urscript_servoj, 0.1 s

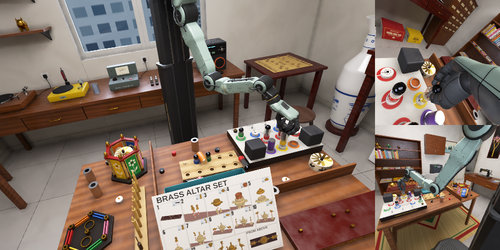R joints -5 25 83 7 -70 -10, 741 108 176, 4 0 -100, 97 25 4, 21, tips 20 36 149, 32 75 150, 8 77 150, -14 51 67. Torso joints 718. Base. Camera 1174 -711 818, -71 42 -56, 56 82 -10
servoj([-0.0826, 0.4337, 1.4530, 0.1172, -1.2133, -0.1731])
rq_move(209)
set_thumb([0.020, 0.036, 0.149])
set_index([0.032, 0.075, 0.150])
set_middle([0.008, 0.077, 0.150])
set_ring([-0.014, 0.051, 0.067])
set_torso([0.718])
set_base([0.000, 0.000, 0.0000])

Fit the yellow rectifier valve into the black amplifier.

servoj([-0.0823, 0.4307, 1.4352, 0.1178, -1.1922, -0.1753])
rq_move(243)
set_thumb([0.024, 0.062, 0.140])
set_index([0.029, 0.062, 0.146])
set_middle([0.007, 0.063, 0.143])
